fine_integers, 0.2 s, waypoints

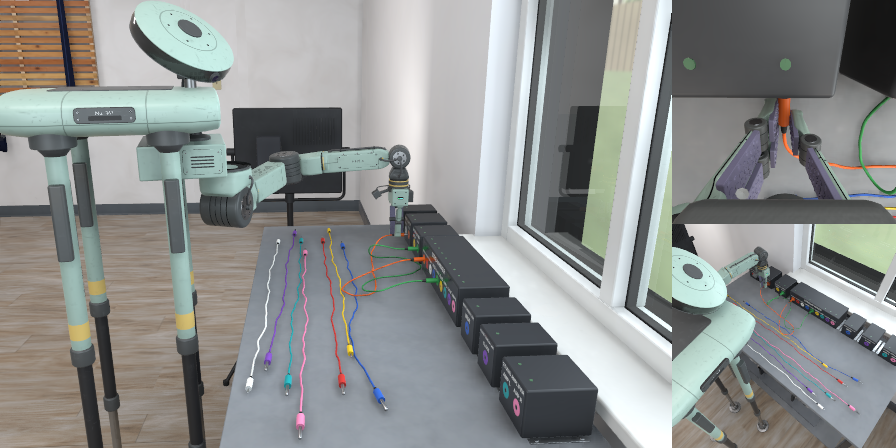R 779 216 53, 0 0 -100, -18 -98 0, 10. Base. Camera 155 -1431 597, 24 93 -29, 97 -25 0
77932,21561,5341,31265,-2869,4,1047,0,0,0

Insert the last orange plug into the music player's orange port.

79116,21342,5441,31272,-2878,49,0,0,0,0
